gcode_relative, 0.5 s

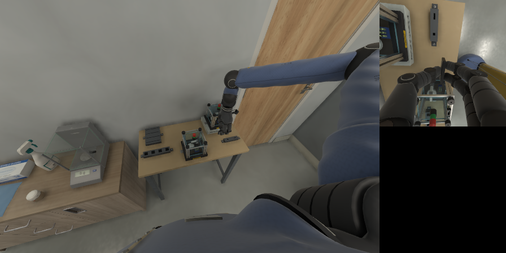R 621 -382 192, -8 -1 -100, -100 0 8, 2, tips 0 -13 176, 15 13 177, -15 11 178. Base. Head -14 48. Camera 133 -28 865, 65 -16 -75, -25 -97 0

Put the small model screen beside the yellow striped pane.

G91 G1 X-21.7 Y110.7 Z33.9 A-0.1 B0.2 C-0.5 S0.0
